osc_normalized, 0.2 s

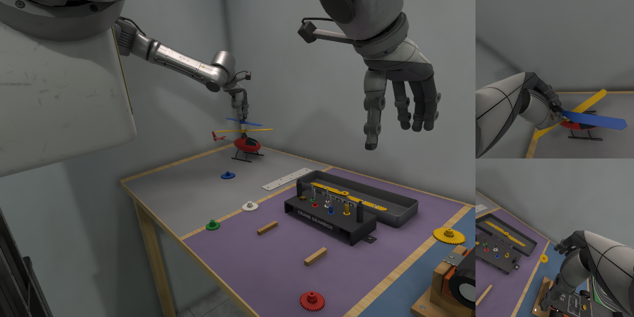R 482 -214 273, 0 0 -100, 100 0 0, 104, tips 9 -10 133, 25 112 135, 7 113 135, -11 113 131. L 676 507 174, -1 0 -100, -77 -64 0, 10, tips 16 -38 134, 25 -64 135, 6 -63 135, -11 -45 61. Base. Camera 37 -474 424, 49 80 -34, 83 -55 -12

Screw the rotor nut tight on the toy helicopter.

[0.000, 0.000, 0.000, 0.000, 0.000, 0.000, -1.00, 0.000, 0.000, 0.000, 0.000, 0.000, 0.000, 0.000, 0.000, 0.000, 0.000, 0.000, 0.000, -0.002, 0.002, -0.002, 0.001, 0.004, -0.654, 1.00, 0.000, 0.000, 0.000, 0.000, 0.000, 0.000, 0.000, 0.000, 0.000, 0.000, 0.000, 0.000, 0.000, 0.000, 0.000]
